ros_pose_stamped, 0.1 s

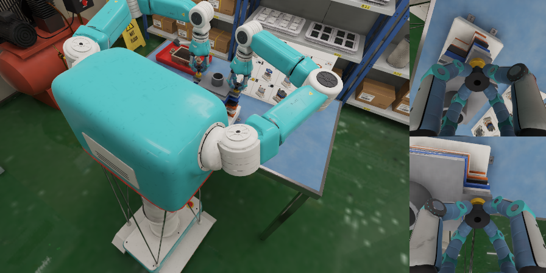R 427 -81 230, 0 0 -100, -50 -86 0, 22, tips 0 -18 121, 18 0 122, 0 18 122, -18 0 122. L 404 95 243, 0 0 -100, 15 99 0, 22, tips 0 17 123, 18 0 123, 0 -18 122, -18 0 122. Base. Camera -269 -366 836, 53 31 -79, 58 -81 6
right_pose: {position: {x: 0.4272, y: -0.0809, z: 0.2304}, orientation: {x: -0.965, y: 0.260, z: -0.002, w: 0.002}}
right_gripper: {position: 0.0223}
right_thumb: {thumb_x: 0.0000, thumb_y: -0.0179, thumb_z: 0.1214}
right_index: {index_x: 0.0176, index_y: 0.0000, index_z: 0.1217}
right_middle: {middle_x: 0.0000, middle_y: 0.0178, middle_z: 0.1215}
right_ring: {ring_x: -0.0181, ring_y: 0.0000, ring_z: 0.1215}
left_pose: {position: {x: 0.4044, y: 0.0946, z: 0.2429}, orientation: {x: -0.075, y: -0.997, z: 0.001, w: 0.000}}
left_gripper: {position: 0.0224}
left_thumb: {thumb_x: 0.0000, thumb_y: 0.0174, thumb_z: 0.1227}
left_index: {index_x: 0.0181, index_y: 0.0000, index_z: 0.1227}
left_middle: {middle_x: 0.0000, middle_y: -0.0185, middle_z: 0.1225}
left_ring: {ring_x: -0.0178, ring_y: 0.0000, ring_z: 0.1220}
base: {forward: 0.0000, left: 0.0000, turn_left: 0.000}

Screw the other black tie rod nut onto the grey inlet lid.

right_pose: {position: {x: 0.4267, y: -0.0807, z: 0.2290}, orientation: {x: -0.905, y: 0.426, z: -0.001, w: 0.002}}
right_gripper: {position: 0.0077}
right_thumb: {thumb_x: 0.0000, thumb_y: -0.0046, thumb_z: 0.1141}
right_index: {index_x: -0.0025, index_y: -0.0010, index_z: 0.1107}
right_middle: {middle_x: 0.0000, middle_y: -0.0013, middle_z: 0.1114}
right_ring: {ring_x: 0.0028, ring_y: 0.0000, ring_z: 0.1102}
left_pose: {position: {x: 0.4044, y: 0.0948, z: 0.2375}, orientation: {x: -0.075, y: -0.997, z: 0.001, w: 0.000}}
left_gripper: {position: 0.0074}
left_thumb: {thumb_x: 0.0000, thumb_y: 0.0062, thumb_z: 0.1176}
left_index: {index_x: 0.0020, index_y: 0.0000, index_z: 0.1146}
left_middle: {middle_x: 0.0000, middle_y: -0.0024, middle_z: 0.1143}
left_ring: {ring_x: -0.0036, ring_y: 0.0000, ring_z: 0.1149}
base: {forward: 0.0002, left: 0.0000, turn_left: 0.000}
